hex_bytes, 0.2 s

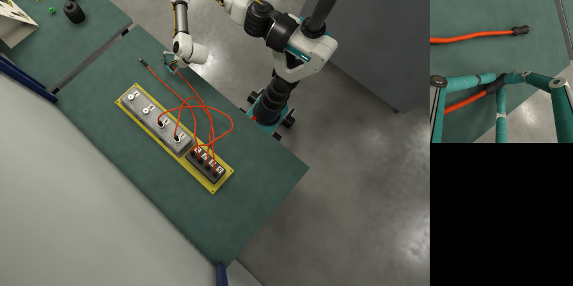R -246 1104 706, -59 74 32, 9 -33 94, 15, tips 0 -16 198, 9 5 197, -13 7 198. Camera 1141, 0 97 25, 100 0 0

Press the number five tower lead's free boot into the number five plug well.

8298117CE8367D183CFF57F38257F47ED7EE7FE8307ED7F3
